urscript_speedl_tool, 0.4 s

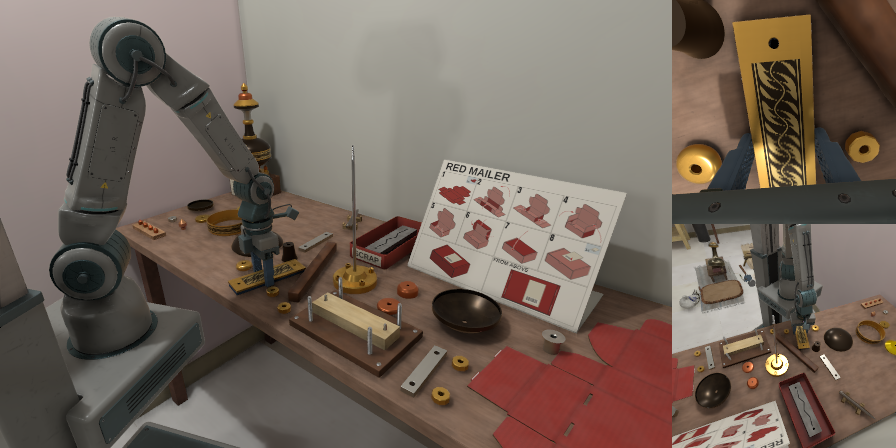R -191 514 877, 0 100 0, 55 0 -83, 55. Base. Camera 528, -1 40 92, 100 3 0

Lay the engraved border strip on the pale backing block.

speedl(in_tool([0.000, 0.003, -0.102, 0.00, -0.01, 0.07]), a=5)
rq_move(150)
set_base([0.000, 0.000, 0.000])
